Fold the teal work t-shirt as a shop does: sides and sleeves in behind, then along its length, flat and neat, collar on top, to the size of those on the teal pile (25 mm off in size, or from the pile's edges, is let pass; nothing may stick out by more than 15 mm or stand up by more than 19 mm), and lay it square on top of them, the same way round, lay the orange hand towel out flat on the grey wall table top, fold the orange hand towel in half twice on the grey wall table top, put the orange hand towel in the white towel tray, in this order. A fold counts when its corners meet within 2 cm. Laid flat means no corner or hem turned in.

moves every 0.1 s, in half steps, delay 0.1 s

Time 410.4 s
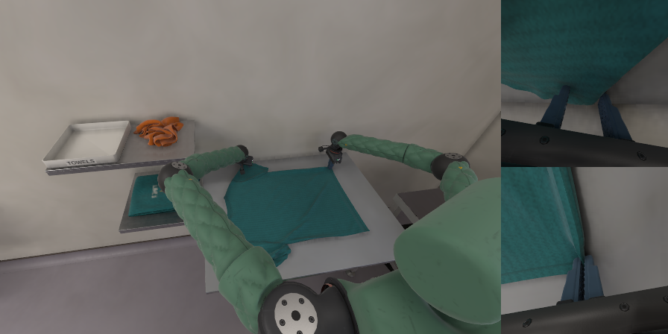C542 R626740512500600500485500599004e698648412 L497740517512585551403500524036e440639383

L499498497500500500494
hold
hold
hold
L499498497500500500494
hold
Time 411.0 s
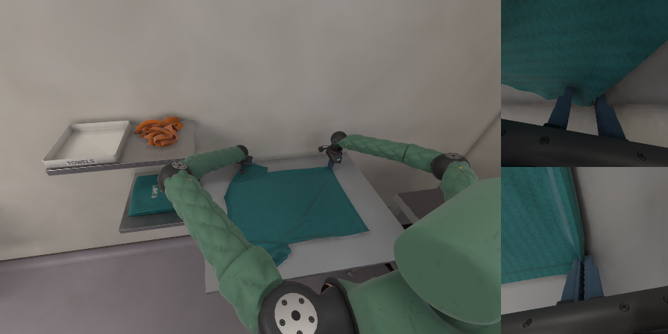C542 R626740512500600500485500599004e698648412 L497740517513585551403500524025e440639383

hold
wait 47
L501498498502500501493
hold
hold
hold
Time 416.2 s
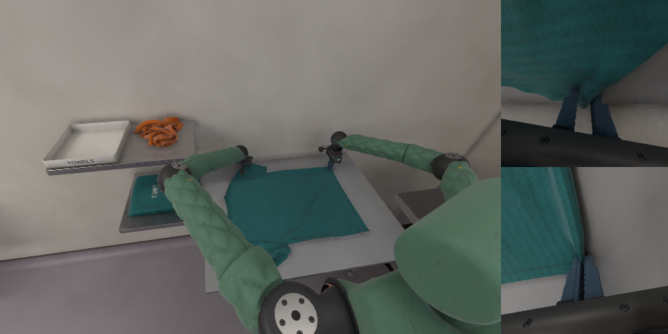C542 R626740512500600500485500599004e698648412 L497740517513585552403500524018e439639383

L501498498499500502494
hold
L502498496500500500500
hold
L499498497500500500496
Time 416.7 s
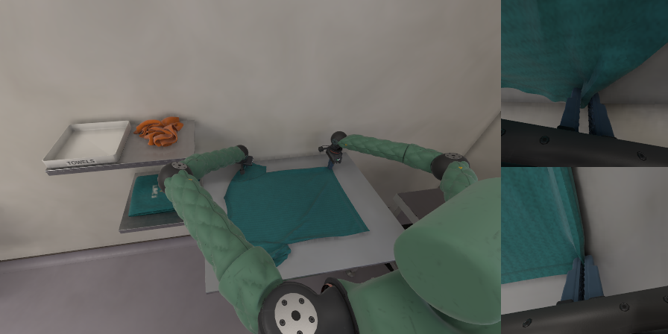C542 R626740512500600500485500599004e698648412 L497740517513585551403500524012e439639383

hold
hold
hold
L501498498500500500495
hold
